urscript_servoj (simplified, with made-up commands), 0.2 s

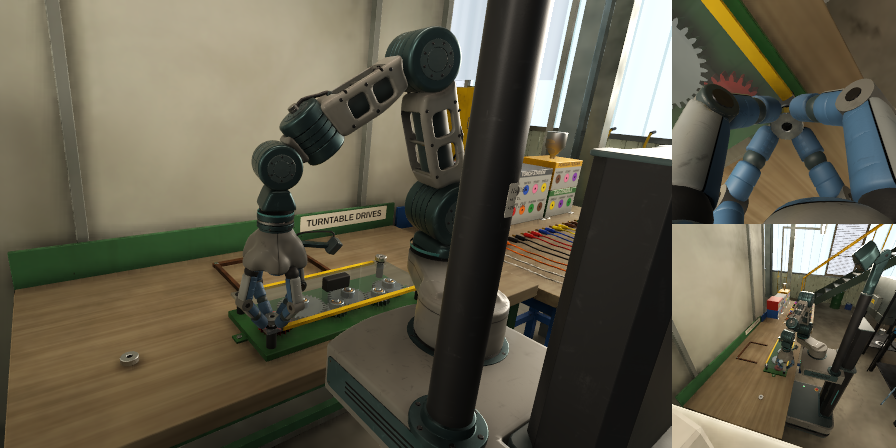R joints 34 -110 11 122 1 47 -25, 280 213 76, 1 0 -100, -17 99 0, 21, tips 0 -16 156, 20 0 154, 0 24 156, -20 0 155. Torso joints 583. Base. Camera -290 505 443, 77 -56 -30, -57 -82 6
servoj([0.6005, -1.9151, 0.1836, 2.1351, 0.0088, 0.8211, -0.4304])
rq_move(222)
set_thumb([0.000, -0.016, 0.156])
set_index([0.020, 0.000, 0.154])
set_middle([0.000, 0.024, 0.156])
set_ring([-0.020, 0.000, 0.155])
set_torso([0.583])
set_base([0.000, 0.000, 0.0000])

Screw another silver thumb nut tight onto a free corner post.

servoj([0.6240, -1.9375, 0.1961, 2.1188, 0.0037, 0.8221, 0.0786])
rq_move(245)
set_thumb([0.000, -0.006, 0.151])
set_index([0.004, 0.002, 0.146])
set_middle([0.000, 0.001, 0.144])
set_ring([-0.005, 0.002, 0.148])
